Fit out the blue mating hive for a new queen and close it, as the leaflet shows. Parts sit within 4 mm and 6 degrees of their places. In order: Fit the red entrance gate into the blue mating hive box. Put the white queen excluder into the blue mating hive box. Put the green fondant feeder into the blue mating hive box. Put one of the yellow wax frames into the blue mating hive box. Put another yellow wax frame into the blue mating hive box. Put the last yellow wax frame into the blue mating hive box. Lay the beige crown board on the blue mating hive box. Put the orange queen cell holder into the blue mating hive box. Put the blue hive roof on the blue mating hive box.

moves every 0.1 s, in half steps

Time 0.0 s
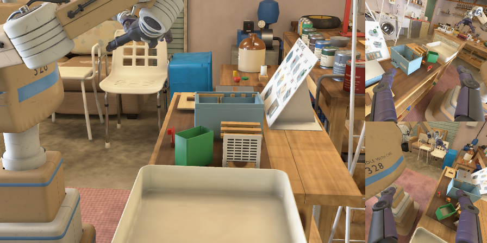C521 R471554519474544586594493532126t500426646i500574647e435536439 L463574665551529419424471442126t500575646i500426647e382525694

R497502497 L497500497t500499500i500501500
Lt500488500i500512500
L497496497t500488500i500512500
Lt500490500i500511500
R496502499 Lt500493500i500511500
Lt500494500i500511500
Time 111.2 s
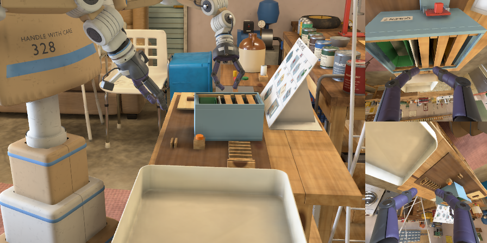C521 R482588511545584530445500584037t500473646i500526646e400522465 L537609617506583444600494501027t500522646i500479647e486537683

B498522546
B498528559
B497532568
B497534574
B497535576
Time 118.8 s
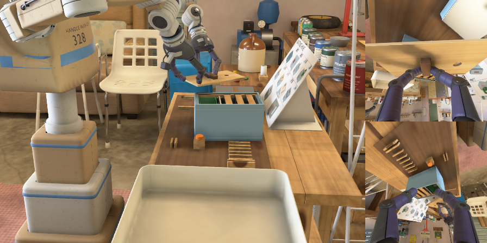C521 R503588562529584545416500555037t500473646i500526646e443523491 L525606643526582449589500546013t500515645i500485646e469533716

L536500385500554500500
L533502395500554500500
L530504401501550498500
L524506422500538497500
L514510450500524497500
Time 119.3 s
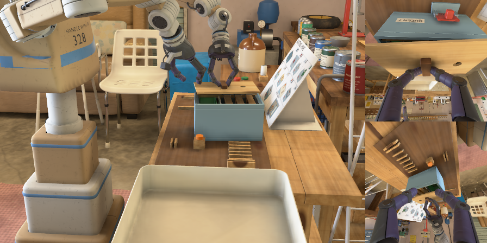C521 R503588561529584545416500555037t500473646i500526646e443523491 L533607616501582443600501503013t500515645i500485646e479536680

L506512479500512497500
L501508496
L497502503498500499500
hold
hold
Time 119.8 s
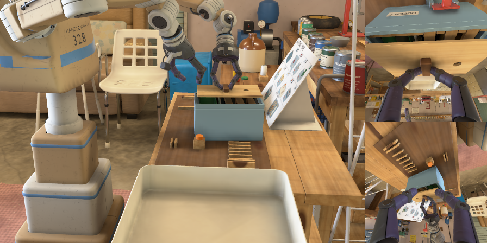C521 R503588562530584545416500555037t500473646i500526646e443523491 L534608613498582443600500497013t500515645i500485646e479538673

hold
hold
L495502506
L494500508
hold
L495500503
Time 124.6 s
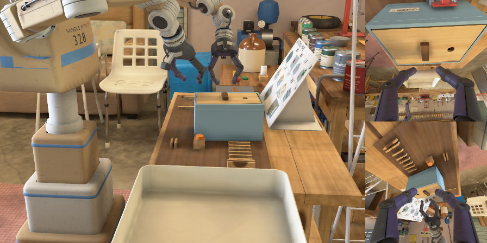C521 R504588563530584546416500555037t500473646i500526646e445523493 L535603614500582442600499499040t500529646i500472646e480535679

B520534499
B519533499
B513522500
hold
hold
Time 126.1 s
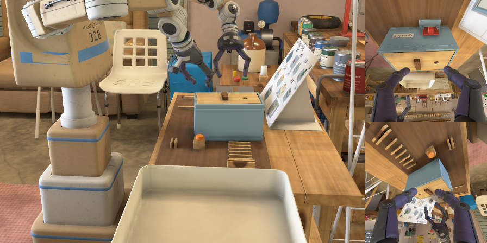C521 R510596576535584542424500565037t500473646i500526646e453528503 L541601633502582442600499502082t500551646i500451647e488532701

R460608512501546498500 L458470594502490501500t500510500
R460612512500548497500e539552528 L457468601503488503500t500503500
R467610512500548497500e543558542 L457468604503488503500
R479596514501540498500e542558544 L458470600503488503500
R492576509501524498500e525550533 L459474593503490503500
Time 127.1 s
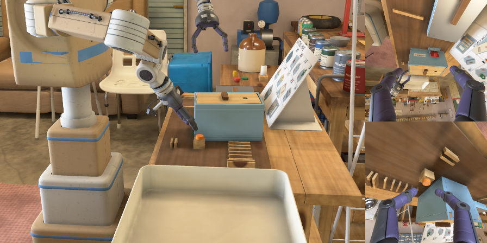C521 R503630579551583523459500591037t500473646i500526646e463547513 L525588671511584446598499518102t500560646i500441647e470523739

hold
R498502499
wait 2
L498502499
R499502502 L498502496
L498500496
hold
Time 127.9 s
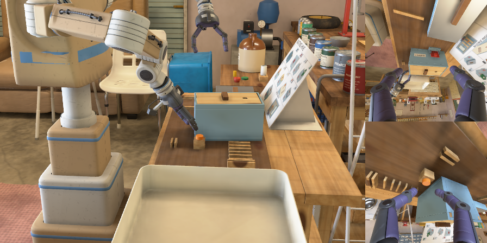C521 R504630580551583523459500591037t500473646i500526646e463547513 L525588671510584446598500518102t500560646i500441647e470523739

hold
hold
R509520505
R520536511
R524542512
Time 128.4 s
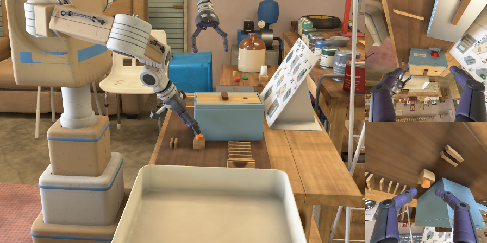C521 R506634581551583523459500591037t500473646i500526646e464550514 L525588671510584447598500518102t500560646i500441647e470523739

R522538510500500500500
R518534509
R513528506
R507518503
R502508501
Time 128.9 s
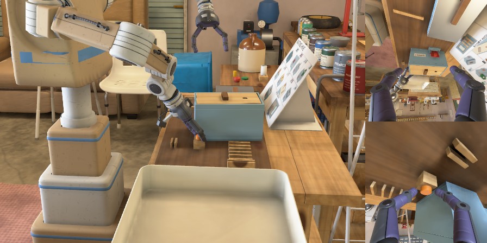C521 R510641583551583523458500591037t500473646i500526646e466555518 L525588671510584446598500518102t500560646i500441647e470523739

hold
hold
Rt500505500i500495500
hold
Rt500505500
Rt500505500i500495500
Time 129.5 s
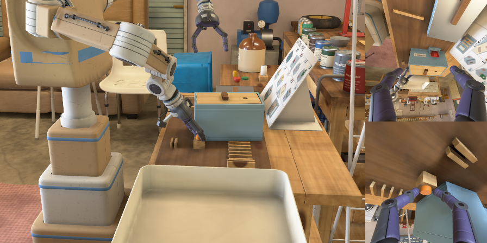C521 R510641583551583523458500591028t500478646i500522646e466555518 L525588671510584446598500518102t500560646i500441647e470523739

Rt500504500i500495500
Rt500499500
Rt500503499i500497499
Rt500507498i500491497
R498490499t500509497i500490496
R498466499t500509497i500488496
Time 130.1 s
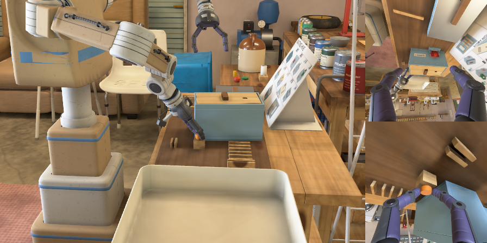C521 R510639583551583523459500591020t500481645i500518646e466555518 L526588671510584446598500518102t500560646i500441647e470523739

R500442500t500509497i500488496
R500428503t500509497i500487495
R509416508t500510497i500486495e509434508
R520400513500498500500t500511496i500484494e510418516
R534394525499496502500
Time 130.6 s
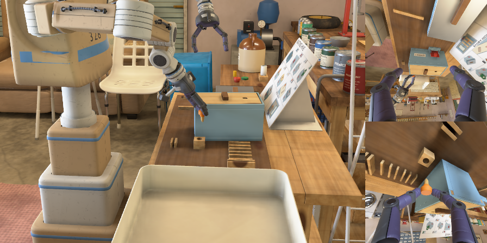C521 R513618585551583524457500591019t500482645i500518646e467541518 L525588671510584446598500518102t500560646i500441647e470522739

R545396533499496502500t500512496i500482493
R563408546500496500500
R580432557500496500500
R593460567500496500500
R599484572498496499500
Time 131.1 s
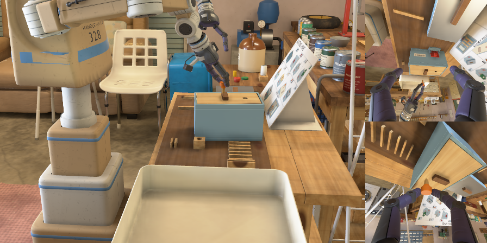C521 R533600599549583526454500589019t500482646i500518646e472529533 L526588671510584447598500518102t500560646i500441647e470523739

R597502570500496497500
R588514563500496497500
R569526548
R540532527
R518530509
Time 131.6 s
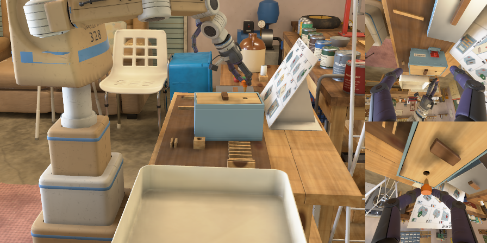C521 R551604612548584526452500588019t500482646i500518646e476535557 L526588672510584446598500518102t500560646i500441647e470523739

R506518499
L497502497
R497502497501500498500
hold
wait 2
R495502496
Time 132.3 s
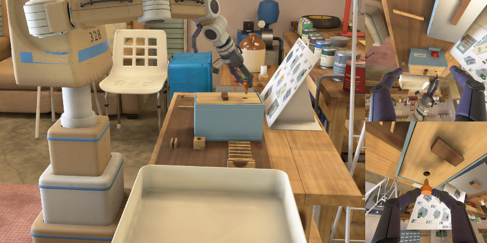C521 R551606613549583527452500588019t500482646i500518646e476537558 L526588672510584446598500518102t500560646i500441647e470523739

R494502495
hold
hold
hold
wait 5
R494514498
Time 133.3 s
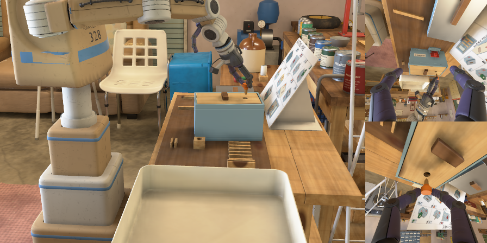C521 R551606612549583527452500588019t500482646i500518646e476537557 L526588672510584446598500518102t500560646i500441647e470523739

R493528497
R493536497
R496534499
R496532499
R497528497e500512510
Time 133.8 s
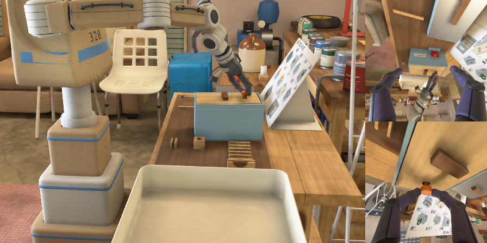C521 R550613612549583527452500588019t500482646i500518646e476541557 L526588671510584446598500518102t500560646i500441647e470523739

R497516497e497502507
hold
hold
hold
Rt500506498i500491497
Rt500499500i500499500
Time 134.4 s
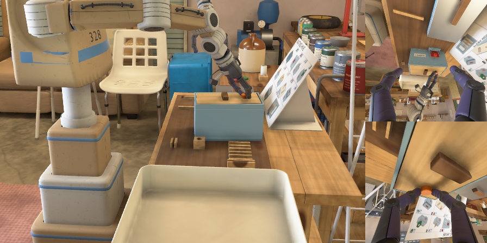C521 R551615612549583527452500588020t500482646i500518646e476542558 L526588672510584446598500518102t500560646i500441647e470523739

Rt500498500i500502500
Rt500496500i500504500
R498502496t500490500i500510500
Rt500488500i500511500
Rt500489500i500511500
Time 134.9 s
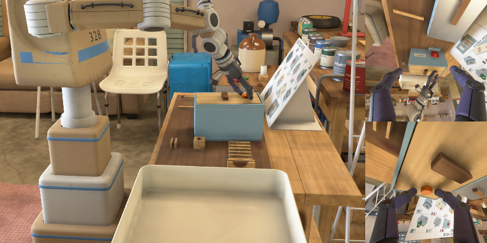C521 R551615612549583527452500588040t500471646i500527646e476542558 L526588671510584446598500518102t500560646i500441647e470523739

Rt500493500i500509500
Rt500497501
Rt500501500i500499500
Rt500508499i500489499
Rt500513497i500481496
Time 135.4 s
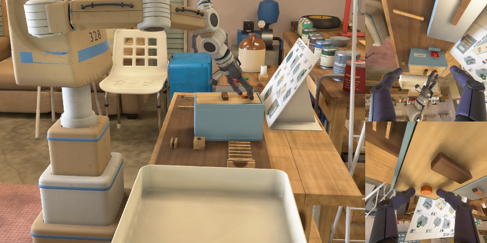C521 R551615612549583527452500588039t500471645i500527645e476542558 L526588672510584446598500518102t500560646i500441647e470523739

Rt500513497i500480495
Rt500497501i500506502
Rt500492503i500513504
Rt500492503i500514504
Rt500496501i500506501
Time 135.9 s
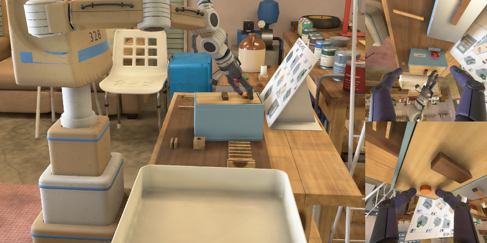C521 R551615612549583527452500588039t500471646i500527646e476542558 L525588672510584446598500518102t500560646i500441647e470523739

R494490498t500487500i500515500 L499506502500494500500
R496470499t500472499i500529499 L503514505500484500500
R490450487500496500500t500465499i500536499 L507526513498470499500
R477442468500488500500t500471499i500531499 L512536520498458499500
R462446442500480500500t500486500i500517499 L514544524498450499500
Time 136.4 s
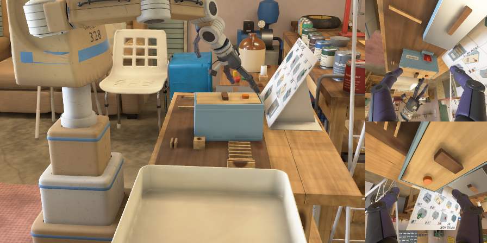C521 R548605609548583529448500585119t500431646i500567647e476536552 L528594675522583449592500540102t500560646i500441647e468527742

R447460419499472502500t500494500 L517548524500444497500
R439468403500466503500t500497500i500501500 L517552527500442497500e494518511
R435472399500464503500t500498500 L519552528498442499500e500516503
R435474402500464503500t500501500 L519548528498442499500e507520498
R437474403499464502500 L519550528500442497500e516524490
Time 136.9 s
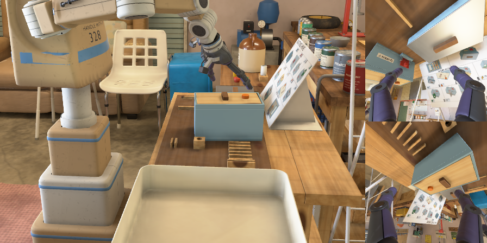C521 R533597585537583541426501567125t500429646i500570646e467529522 L534607683545583466560500580102t500560646i500441647e467533745

R437472403499464502500t500501500 L519552528500442497500e523520480
R435474399499464502500 L522556527500440497500
R437476406500466503500 L524556524500444497500
R444476414500468503500e449480454 L525554520500450497500
R452480428500472503500 L524548514500462500500
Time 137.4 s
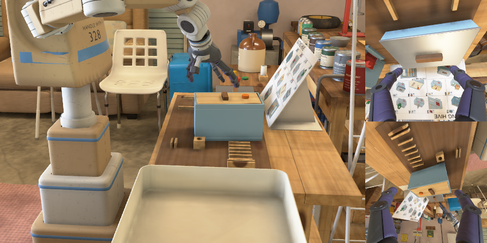C521 R518589562524583550410501543125t500429646i500570646e452525503 L541620690557582490516500599102t500560646i500441647e473539739

R468488451499480502500 L519538508500480500500
R478494470499488502500 L515528504501492498500
L506514502501498498500
hold
hold
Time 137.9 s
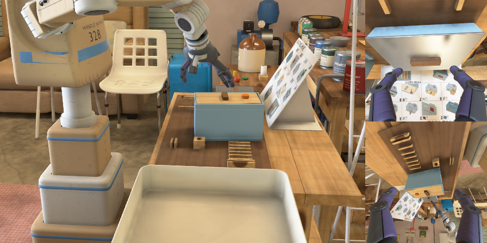C521 R515588557520584551407500536125t500429646i500570646e448523500 L544625691557582494510500600102t500560646i500441647e476542736

R497500500
hold
hold
R497500503 L497502500
hold
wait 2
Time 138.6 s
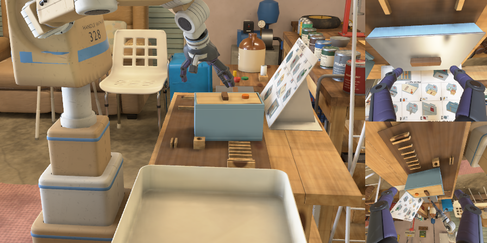C521 R515588557520584551407500536125t500429646i500570646e448523500 L544625691557582494510500599102t500560646i500441647e476542736

L511518496
L525536494
L531544494500498500500
L527540496
L522536498
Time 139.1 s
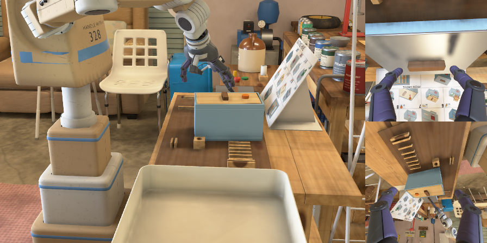C521 R515588557520584551407500536125t500429646i500570646e448523500 L549632689557582495509500600102t500560646i500441647e479547731

L517530498
L508518499
hold
hold
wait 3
L499502502
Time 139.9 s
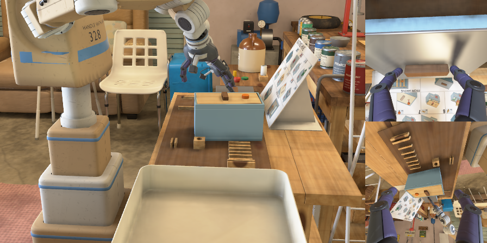C521 R515588557520584551407500536125t500429646i500570646e448523500 L552636689557582495509500600102t500560646i500440646e480550729

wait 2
L499502502t500492500i500507501
Lt500485500i500513500
Lt500487500
Lt500495500i500512500
Lt500502500i500506500
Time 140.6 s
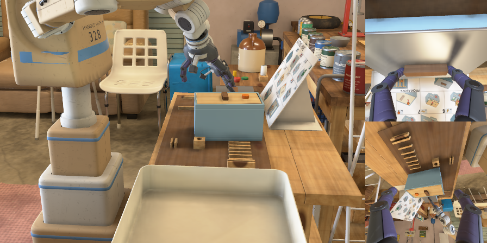C521 R515588557520584551407500536125t500429646i500570646e448523500 L552636689557582495509500600086t500551646i500448646e480550729

Lt500492501i500520500
Lt500481500i500533497
Lt500476499i500536495
L497500503t500475498i500538493
L497480503t500472497i500538493
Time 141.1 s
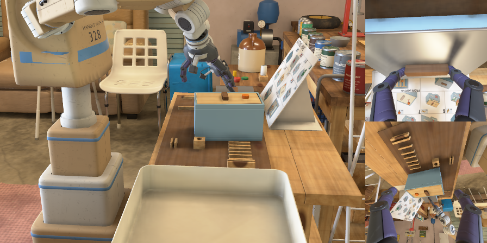C521 R515588557520584551407500536125t500429646i500570646e448523500 L552636689557582495509500600083t500552647i500452647e480550729

L497456500500502500500e500466503
L497430488498512499500t500473497
L493414477500524500500
L490400461500538500500
L489394450500550500500
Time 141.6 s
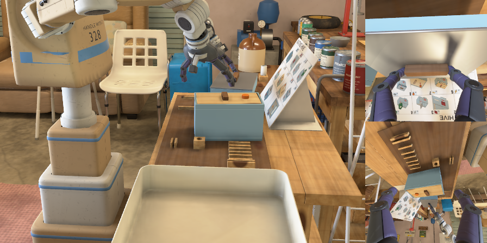C521 R515588557520584551407500536125t500429646i500570646e448523500 L551616684555582483529500596083t500551646i500451647e478539733

L486392438500556500500
L485398432500558500500e498442486
L483408415500560500500e507444469
L479426404500562500500
L477450392500562500500
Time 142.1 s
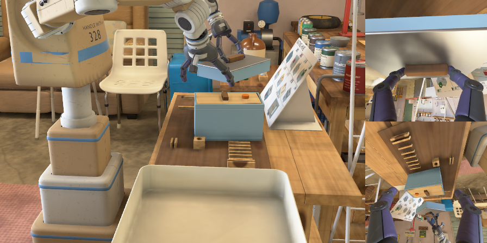C521 R515588557520584551407500536125t500429646i500570646e448523500 L547594663539582459572500569083t500551646i500451647e478526729

L476472386498558499500
L475490380498554499500
L474498379498550499500
L474504379500552500500
L476510383500554500500
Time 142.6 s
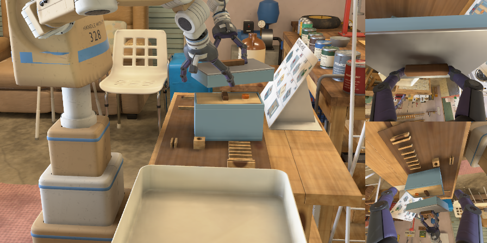C521 R515588557520584551407500536125t500429646i500570646e448523500 L541592632515582445596500528083t500551646i500451647e485525709

L477516394498550499500
L480518407498544499500
L485522439498530499500
L489522466498520499500
L493516489
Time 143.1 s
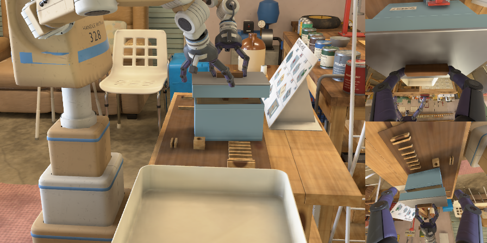C521 R515588556520584551407500536125t500429646i500570646e448523500 L537597613498582442600500497083t500551646i500451647e487530686

hold
hold
hold
hold
hold
L498500506
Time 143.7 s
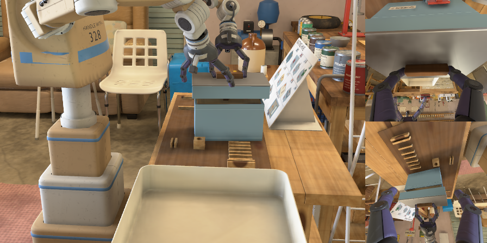C521 R515588556520584551407500536125t500429646i500570646e448523500 L537598613498582442600500497083t500551646i500451647e487531685

L497500507
hold
hold
hold
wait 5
L492516501
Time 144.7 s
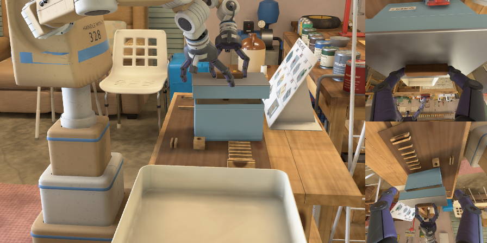C521 R515588557520584551407500536125t500429646i500570646e448523500 L537598614499582442600500498083t500551646i500451647e488531685

L489532501
L490538502
L493532505
L495528503
L495526503
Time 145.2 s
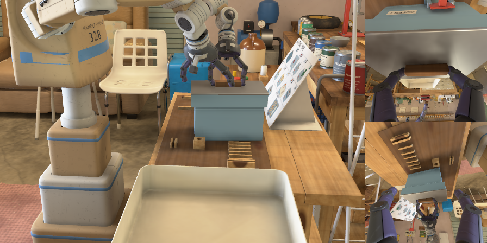C521 R515588557520584551407500536125t500429646i500570646e448523500 L536606613498582442600500497083t500551646i500451647e488535686

L497516503
hold
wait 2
L495502503t500487500i500520499
Lt500501500i500500501
Lt500502500i500498500
